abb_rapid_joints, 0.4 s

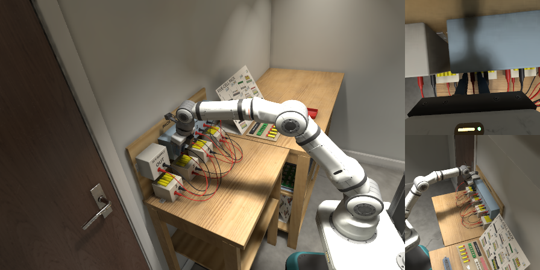R joints 11 35 61 -4 64 13, 753 -153 175, 32 -13 -94, -38 -92 0, 21. Torso joints 361. Base. Camera 454 681 821, 18 -81 -55, -98 -14 -12
MoveAbsJ [11.2,35.3,60.8,-4.3,64.1,12.6], vmax, fine, tool0;
g_MoveTo 20.6;
Set_torso [361.2];
Set_base [0.0,0.0,0.0];

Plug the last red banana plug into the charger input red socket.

MoveAbsJ [11.0,32.9,63.1,-4.4,64.3,12.8], vmax, fine, tool0;
Set_base [0.1,0.0,0.0];
